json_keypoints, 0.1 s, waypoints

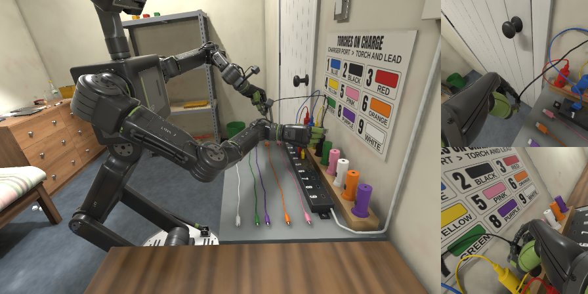R 664 -16 920, 94 27 -19, 30 -93 19, 0, tips 20 37 106, 19 57 108, 7 45 63, -10 43 56, -22 42 51. L 491 223 932, 31 -22 -92, -57 -82 0, 4, tips 12 -33 124, 16 -60 126, 7 -44 64, -10 -43 57, -21 -41 51. Base. Camera 395 -733 1241, -11 89 -44, 99 7 -11
{"right": {"points": [551.0, -48.7, 942.9, 661.4, -7.1, 918.3, 667.4, -25.8, 922.1], "thumb": [19.9, 37.0, 105.8], "index": [19.5, 56.9, 108.4], "middle": [6.6, 45.2, 62.5], "ring": [-10.0, 43.1, 56.1], "little": [-21.5, 41.6, 51.2]}, "left": {"points": [453.1, 249.8, 1042.9, 483.9, 213.7, 932.1, 497.5, 233.2, 932.0], "thumb": [11.7, -33.4, 124.3], "index": [15.8, -60.0, 126.4], "middle": [6.8, -44.4, 64.0], "ring": [-9.7, -42.7, 57.0], "little": [-21.4, -41.4, 51.4]}, "base": [0.0, 0.0, 0.000]}

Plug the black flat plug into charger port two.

{"right": {"points": [550.5, -51.0, 930.8, 660.6, -10.5, 903.9, 666.7, -29.0, 908.4], "thumb": [19.7, 54.6, 95.1], "index": [22.4, 39.5, 96.8], "middle": [6.6, 45.2, 62.4], "ring": [-10.2, 43.4, 55.7], "little": [-21.8, 41.7, 52.1]}, "left": {"points": [454.4, 249.5, 1042.4, 486.2, 215.0, 931.5, 497.6, 231.5, 931.5], "thumb": [13.7, -44.1, 121.1], "index": [17.5, -49.1, 123.2], "middle": [6.7, -44.4, 63.9], "ring": [-9.8, -42.8, 56.9], "little": [-21.0, -41.5, 51.3]}, "base": [0.0, 0.8, 0.000]}
